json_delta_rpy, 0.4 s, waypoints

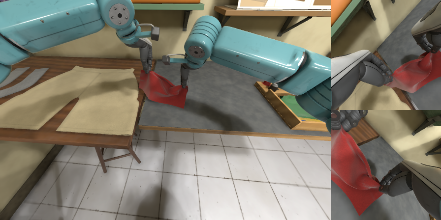R 677 -44 81, 2 0 -100, 100 -1 2, 0, tips 16 40 124, 21 54 125, 4 52 124. L 674 107 144, 2 0 -100, -99 10 -2, 0, tips 16 -40 124, 21 -54 125, 5 -53 124. Base. Head 4 46. Camera 260 6 352, 69 5 -72, 7 -100 0

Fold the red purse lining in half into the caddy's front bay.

{"right": {"position": {"x": -1.4, "y": -18.1, "z": 24.3}, "thumb": {"thumb_x": 0.4, "thumb_y": 1.8, "thumb_z": -0.8}, "index": {"index_x": -0.2, "index_y": -1.9, "index_z": -0.6}, "middle": {"middle_x": 0.1, "middle_y": -0.2, "middle_z": 0.4}}, "left": {"position": {"x": -0.5, "y": -5.9, "z": 9.9}, "rotation": {"roll": 0.0, "pitch": -0.8, "yaw": 2.0}, "thumb": {"thumb_x": 0.3, "thumb_y": -1.9, "thumb_z": -1.1}, "index": {"index_x": -0.2, "index_y": 2.4, "index_z": -0.9}, "middle": {"middle_x": 0.0, "middle_y": 0.2, "middle_z": -0.1}}, "base": {"forward": 0.0, "left": -0.2, "turn_left": 0.0}}
